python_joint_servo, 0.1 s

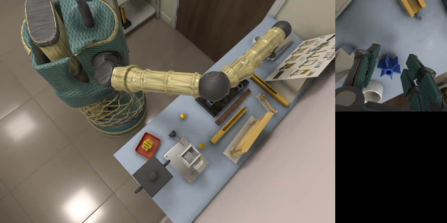R joints 124 37 51 76 -56 -77 -34, 892 -304 83, 5 9 -99, -87 49 0, 50. Torso joints 453. Base. Camera 119 -786 1091, 16 30 -94, 94 -33 5
arm.servo_j([2.167, 0.648, 0.886, 1.321, -0.986, -1.342, -0.593])
arm.gripper.move(0.050)
torso.move(0.453)
base.move(0.000, 0.000, 0.000)

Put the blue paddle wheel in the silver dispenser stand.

arm.servo_j([2.162, 0.650, 0.881, 1.329, -0.990, -1.329, -0.591])
